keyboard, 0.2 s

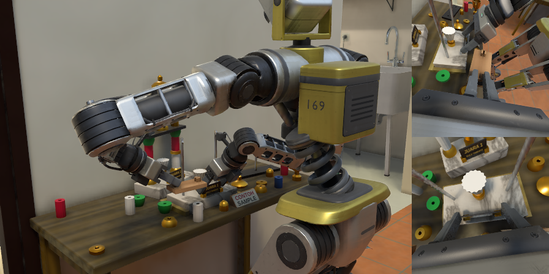R 12 469 1293, -45 77 44, 70 1 71, 87. L -89 398 1137, 68 57 46, 56 0 -83, 12. Base. Camera 532, 0 24 97, 100 1 0

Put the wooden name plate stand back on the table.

R> r3 s1 q1 L> x12
